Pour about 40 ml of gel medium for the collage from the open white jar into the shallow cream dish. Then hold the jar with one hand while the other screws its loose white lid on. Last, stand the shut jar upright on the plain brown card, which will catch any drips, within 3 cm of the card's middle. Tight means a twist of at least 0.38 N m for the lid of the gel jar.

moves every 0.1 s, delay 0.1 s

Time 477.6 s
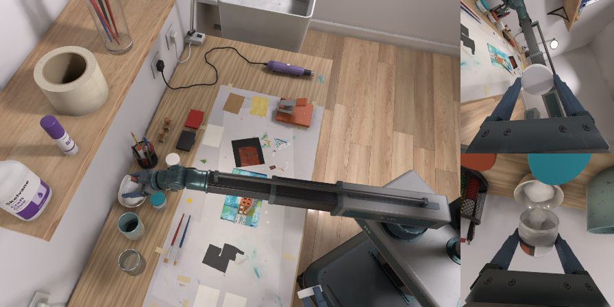C561 R406785373418556511486500401066e483750362 L554750282473500596525403507065e596750230

hold
hold
R500492500501500503500
R498485501501500507500
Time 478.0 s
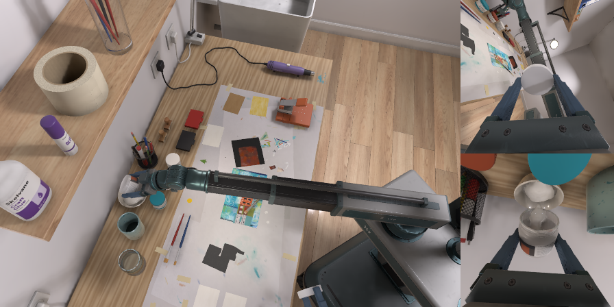C561 R405785373417555511486500401066e483750362 L554750282473500596525403507065e596750230

R497477501501500511500
R497471502502500514500
R498468501502500515500
R499467501502500515500
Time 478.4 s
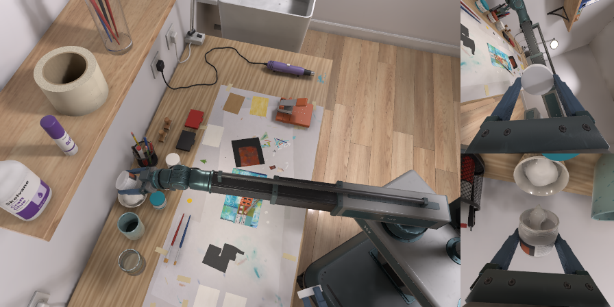C561 R404775373409539512487500401066e486750362 L554750282473500596525403507065e596750230

R500471501502500513500
R501478500502500509500
R502487500501500505500
hold
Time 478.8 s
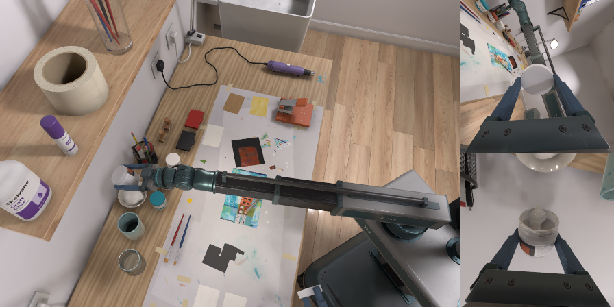C561 R404767373404526513487500401066e489750362 L554750282473500596525403507065e596750230

R501497500
hold
hold
hold
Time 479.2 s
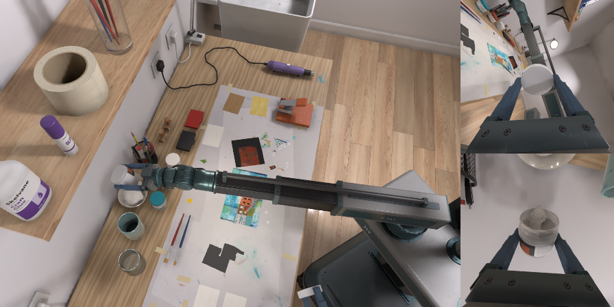C561 R404767374404526513487500401066e489750362 L554750282473500596525403507065e596750230

L501499500
R501502500e500505500 L501504500e499505500
R501510500e500513500 L501511500e499513500
R501517500e500519500 L501518499e500519500
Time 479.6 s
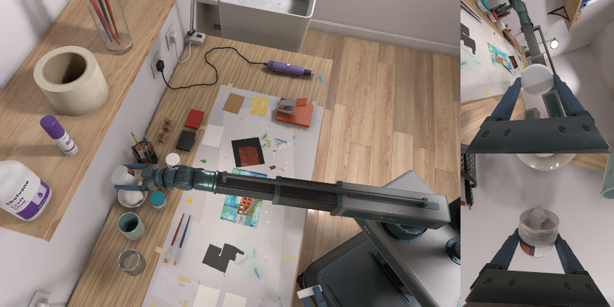C561 R403769374404526513487500401066e489752362 L554752282473500596525403507065e596752230

R502518500e500520500 L501518499e500520500
R502513499e501515500 L502513500e500515500
L502505500
hold
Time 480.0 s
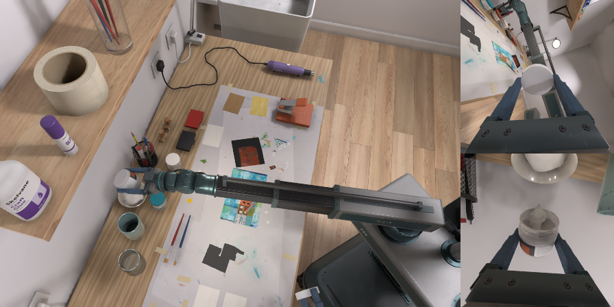C561 R404775373404526513487500401066e489758362 L554758282473500596525403507065e596758230

hold
R501497500
hold
R499490501500500504500
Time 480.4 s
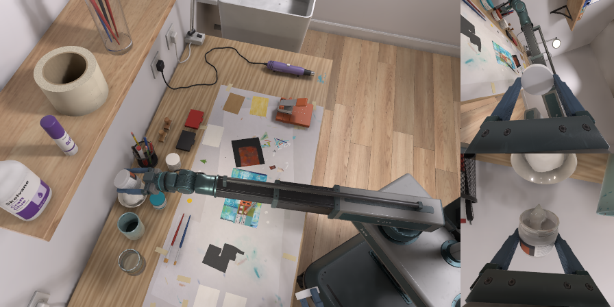C561 R404775374404526513487500401066e489758362 L554758282473500596525403507065e596758230

R491469503501500514500
R491466503502500515500
R508510498499500495500
R520537495498500482500
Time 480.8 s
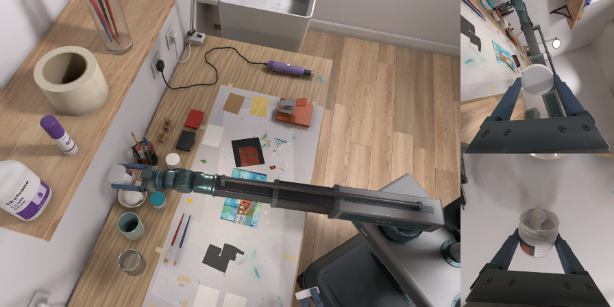C561 R402770374403518513487500401066e489758362 L554758282473500596525403507065e596758230

R503498499500500500500
R486464504502500516500
R500499500500500500500
R517531496498500484500
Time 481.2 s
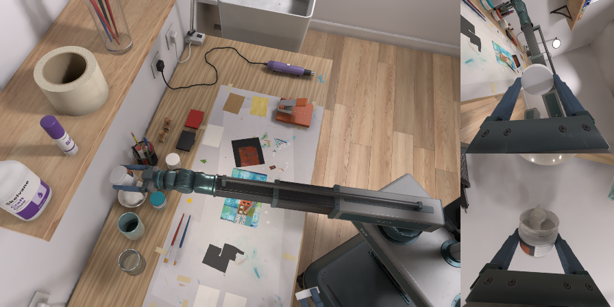C561 R402771374403519513487500401066e489758362 L554758282473500596525403507065e596758230

R503496500500500501500
R486463504502500516500
R500499500500500500500
R516531495498500484500
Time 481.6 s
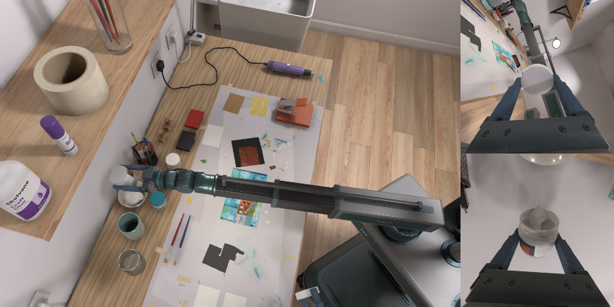C561 R402771374403519513487500401066e489758362 L554758282473500596525403507065e596758230

R502496500500500501500
R486463504502501516500
R500499501500500500500
R516531495498500485500
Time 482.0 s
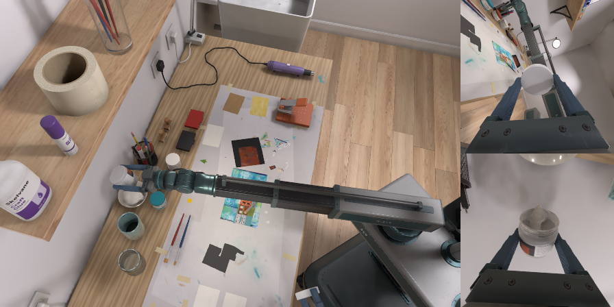C561 R402771374403519513486499401066e489758362 L554758282473500596525403507065e596758230

R502496500500500501500
R486463504503500516500
R500499500500500500500
R517531495498500485500
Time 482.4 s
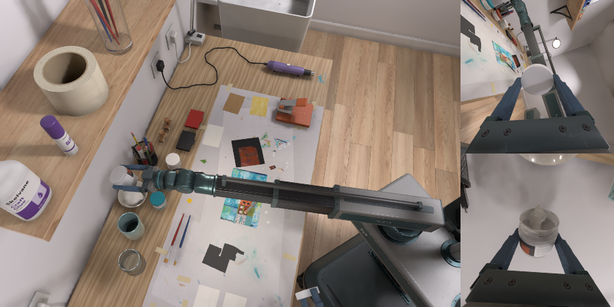C561 R402771374403519513487500401066e489758362 L554758282473500596525403507065e596758230

R502496500500500501500
R486463505502500516500
R500499501500500500500
R517531495498500484500
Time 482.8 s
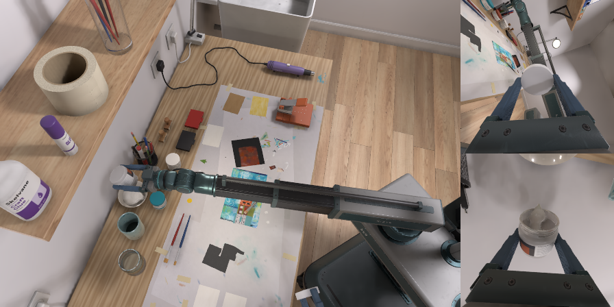C561 R402771374403519513487500401066e489758362 L554758282473500596525403507065e596758230

R502496499500500501500
R485463504502500516500
R500499501500500500500
R517531496498500485500
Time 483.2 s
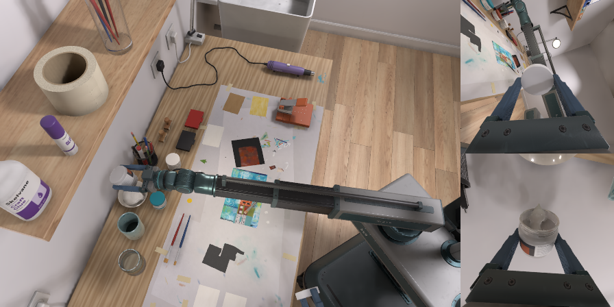C561 R402771374403519513487499401066e489758362 L554758282473500596525403507065e596758230

R502496499500500501500
R485463504502500516500
R500499500500500500500
R517531496498500484500
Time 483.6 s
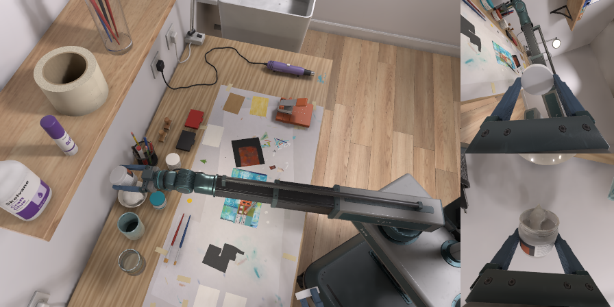C561 R402771374403519513487499401066e489758362 L554758282473500596525403507065e596758230

R502496500501500501500
R486463504503500516500
R500499500500500500500
R517531496497500485500
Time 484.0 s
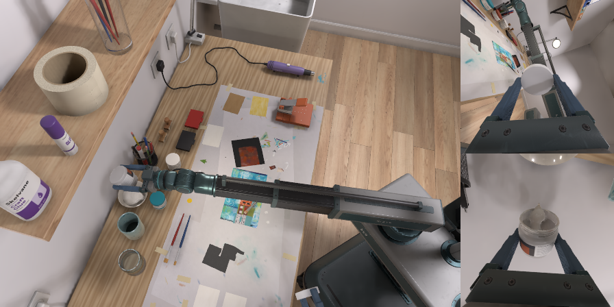C561 R402771374403519513487500401066e489758362 L554758282473500596525403507065e596758230

R502496500500500501500
R486463504502500516500
R500499500500500500500
R517531496498500485500
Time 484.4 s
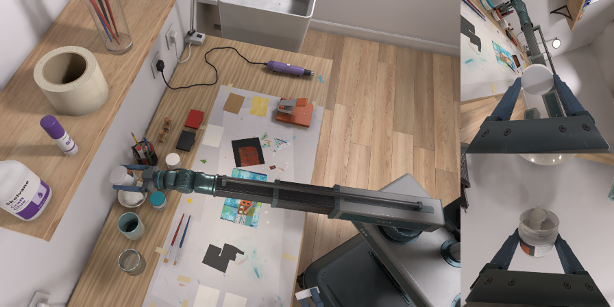C561 R402771374403519513487499401066e489758362 L554758282473500596525403507065e596758230

R502496500500500501500
R485464504502501516500
R500499500500500500500
R517531495498500485500
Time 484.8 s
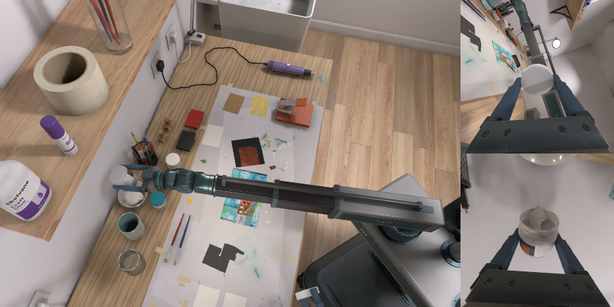C561 R402771374403519513486499401066e489758362 L554758282473500596525403507065e596758230

R502496500501500501500
R485463504503500516500
R500499500500500500500
R517531496497500485500
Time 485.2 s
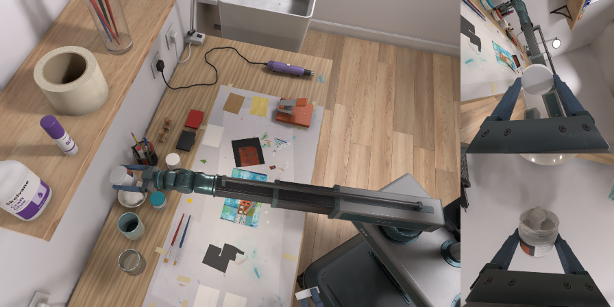C561 R402771374403519513487500401066e489758362 L554758282473500596525403507065e596758230

R502496500500500501500
R486463504502500516500
R500499500500500500500
R517531496498500485500
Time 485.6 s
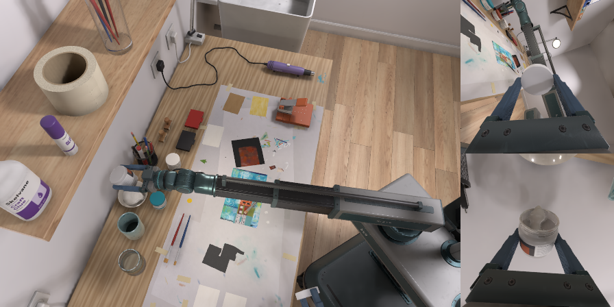C561 R402771374403519513487499401066e489758362 L554758282473500596525403507065e596758230

R502496500500500501500
R486464504502500516500
R500499500500500500500
R516531495498500485500
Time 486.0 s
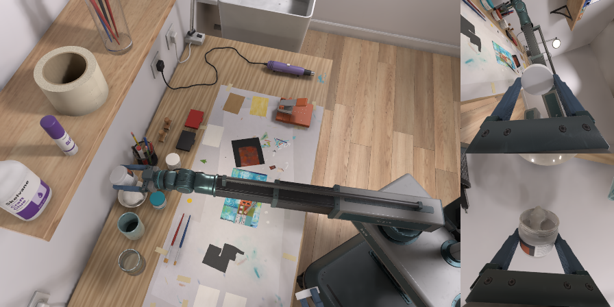C561 R402771374403519513487499401066e489758362 L554758282473500596525403507065e596758230

R502496500501500501500
R484460505503500518500
R492484503501500507500
R508521498498500490500
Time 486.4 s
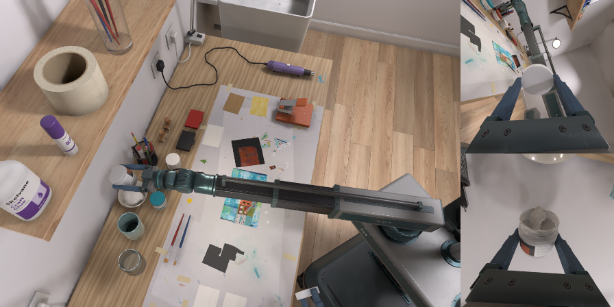C561 R401768374402515513487500401066e488758362 L554758282473500596525403507065e596758230

R511524497498500488500
hold
hold
hold
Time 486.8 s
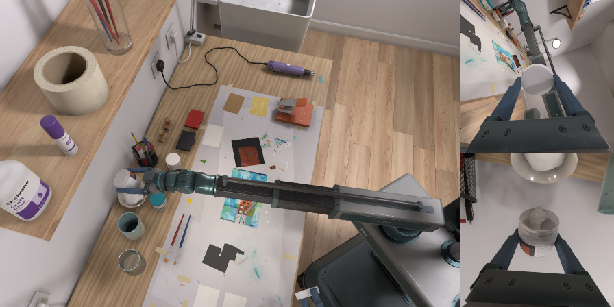C561 R403775374404526513487499401066e489758362 L554758282473500596525403507065e596758230

hold
hold
hold
hold
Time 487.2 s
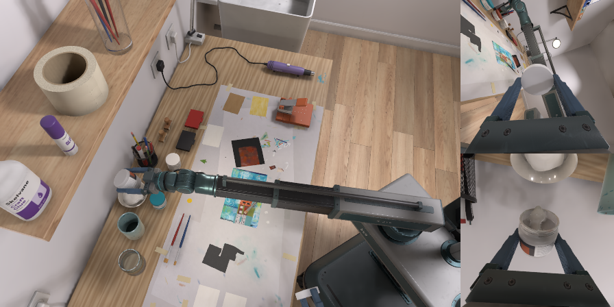C561 R403775374404526513487499401066e489758362 L554758282473500596525403507065e596758230

R493474502502500511500
R489460503503500518500
R505498499500500500500
R522539494497500481500
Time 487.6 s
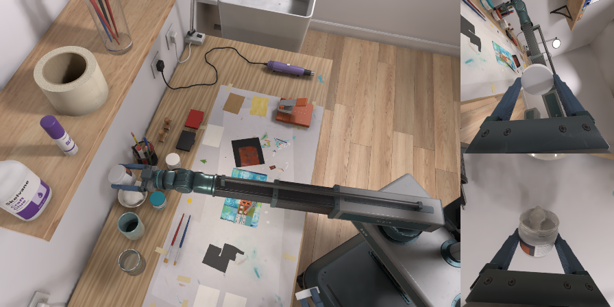C561 R402769374402517513487500401066e488758362 L554758282473500596525403507065e596758230

R508509498499500495500
R485463504502500516500
R495488502501500505500
R517532496498500484500
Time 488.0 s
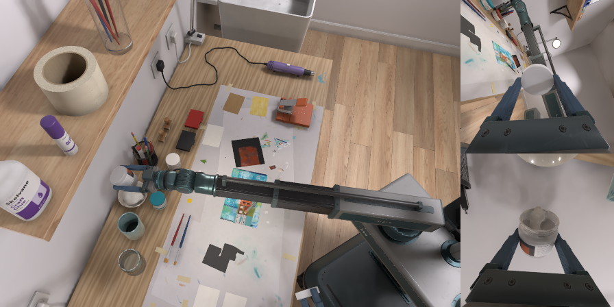C561 R402770374402517513487500401066e488758362 L554758282473500596525403507065e596758230

R508507498500500496500
R486463504502501516500
R495488502500500505500
R516532495498500484500
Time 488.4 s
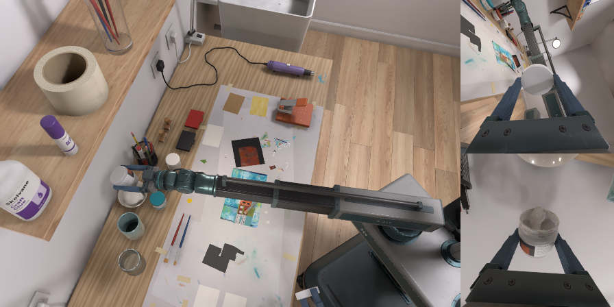C561 R402770374402518513486499401066e488758362 L554758282473500596525403507065e596758230

R507506498500500496500
R486462504502500517500
R496488502500500505500
R517532496498500484500
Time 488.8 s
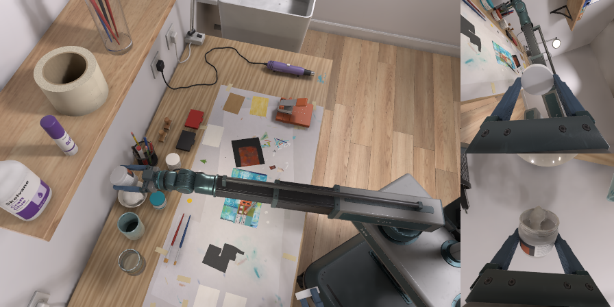C561 R402770374402517513487499401066e488758362 L554758282473500596525403507065e596758230

R507507498500500496500
R485463504502500516500
R495488502501500505500
R517532496498500484500
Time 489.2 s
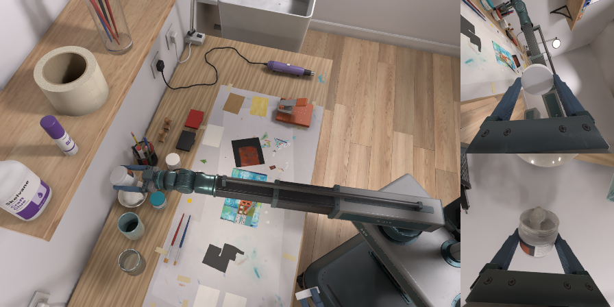C561 R402770374402518513487500401066e488758362 L554758282473500596525403507065e596758230

R508506498499500496500
R486462504502500517500
R495488502501500505500
R516532496498500484500
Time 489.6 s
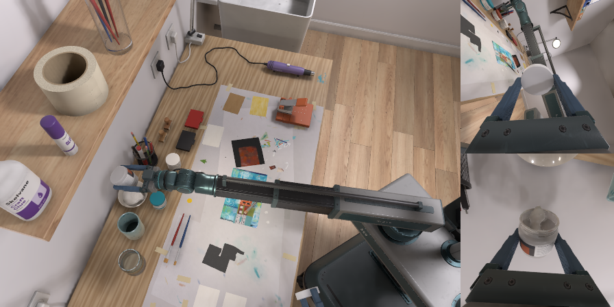C561 R402770374402517513487500401066e488758362 L554758282473500596525403507065e596758230

R507507498500500496500
R486463504502500516500
R495488501500500505500
R517532496498500484500
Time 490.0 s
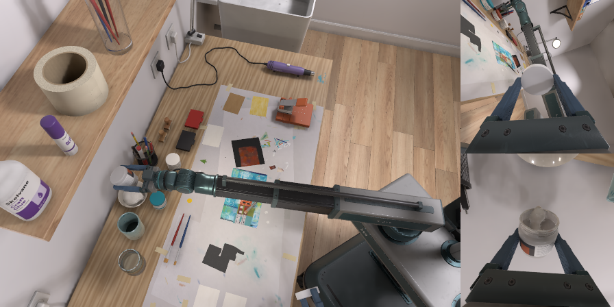C561 R402770374402518513487499401066e488758362 L554758282473500596525403507065e596758230

R507506498500500496500
R486462504502500517500
R495488502500500505500
R517532496498500484500
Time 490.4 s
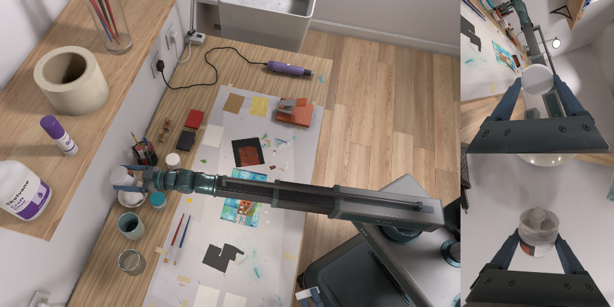C561 R402770374402517513487499401066e488758362 L554758282473500596525403507065e596758230

R507507498500500496500
R486462504502500516500
R495488502501500505500
R517532496498500484500
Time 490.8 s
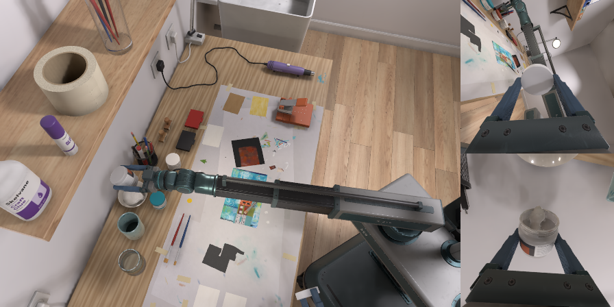C561 R402770374402517513487500401066e488758362 L554758282473500596525403507065e596758230

R507507498499500496500
R486462504502500516500
R495488502501500505500
R517532496498500484500
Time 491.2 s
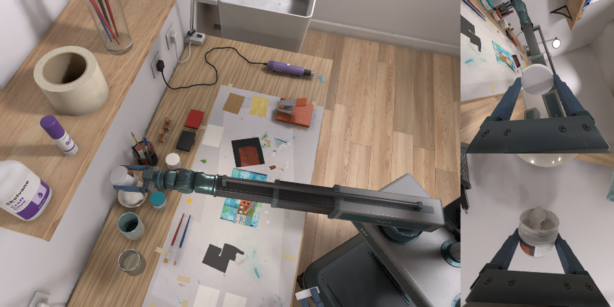C561 R402770374402518513487500401066e488758362 L554758282473500596525403507065e596758230

R507507498499500496500
R486462504502501516500
R495488502501500505500
R517532495498500484500
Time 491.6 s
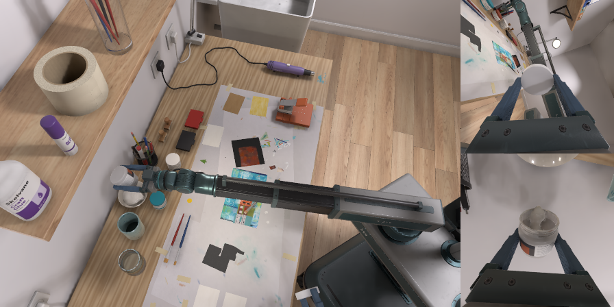C561 R402770374402518513487500401066e488758362 L554758282473500596525403507065e596758230

R507506498500500496500
R486462504502500517500
R495488502500500505500
R517532496498500484500
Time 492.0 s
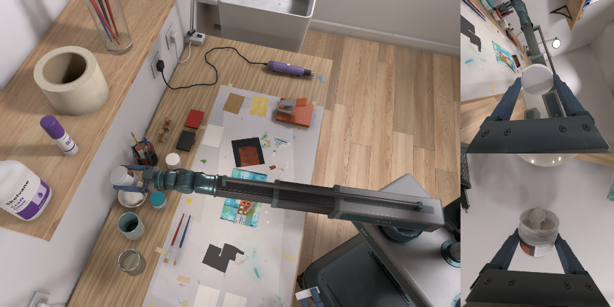C561 R402770374402517513487499401066e488758362 L554758282473500596525403507065e596758230

R507507498500500496500
R486463504502500516500
R495488502501500505500
R516532496498500484500
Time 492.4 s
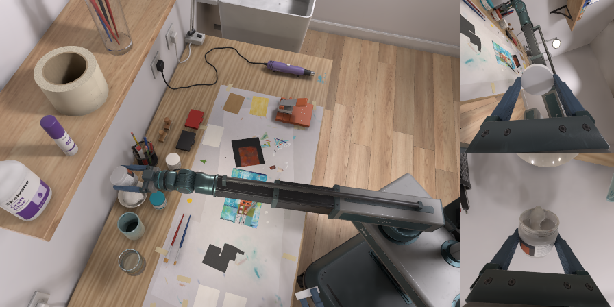C561 R402770374402518513487500401066e488758362 L554758282473500596525403507065e596758230

R507506498499500496500
R486462504502500517500
R495488502501500505500
R516532496498500484500
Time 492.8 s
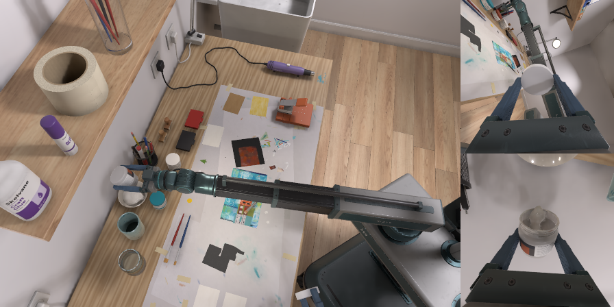C561 R402770374402517513487500401066e488758362 L554758282473500596525403507065e596758230

R507507498499500496500
R485460504502500517500
R488476504502500510500
R506517499499500491500
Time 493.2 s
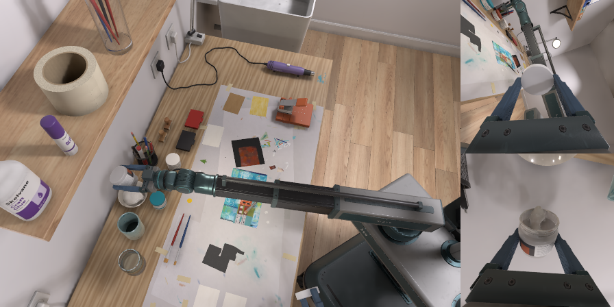C561 R401768374402515513487500401066e488758362 L554758282473500596525403507065e596758230

R512525497498500487500
R507511498
hold
hold
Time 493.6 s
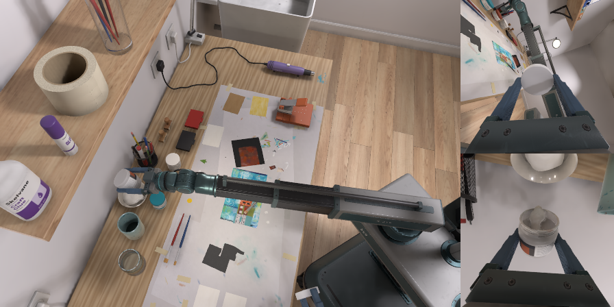C561 R404775374404526513487499401066e489758362 L554758282473500596525403507065e596758230

hold
hold
hold
hold
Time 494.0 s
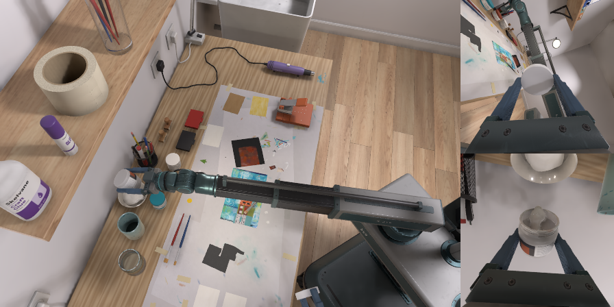C561 R403775374404526513487499401066e489758362 L554758282473500596525403507065e596758230

R493474502502500511500
R489460503503501518500
R504498499500500500500
R521539494497500481500
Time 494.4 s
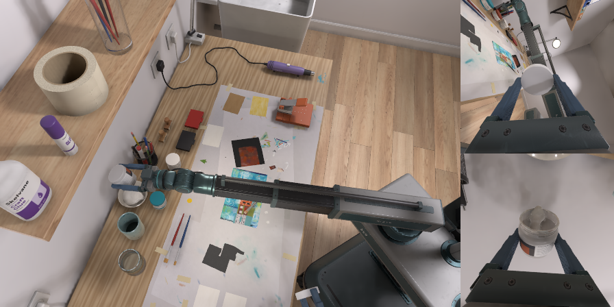C561 R401769374402517513486500401066e488758362 L554758282473500596525403507065e596758230

R508509498499500495500
R486463504502500516500
R495488502501500505500
R517532496498500484500
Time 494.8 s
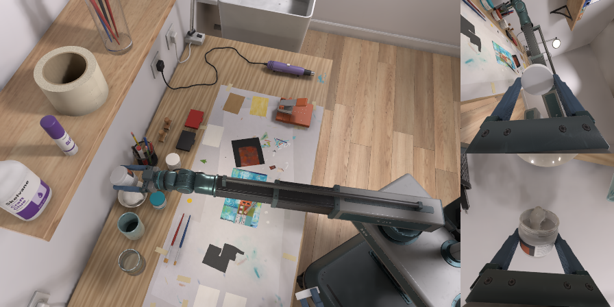C561 R402770374402518513486500401066e488758362 L554758282473500596525403507065e596758230

R508507498500500496500
R486462504502500517500
R495488501500500505500
R516532496498500484500
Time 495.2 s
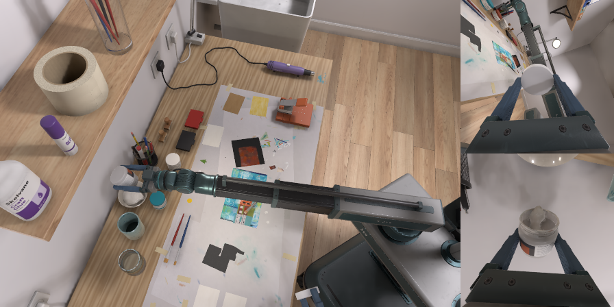C561 R402770374402517513486499401066e488758362 L554758282473500596525403507065e596758230

R507507498500500496500
R486463504502500516500
R495488501500500505500
R517532496498500484500
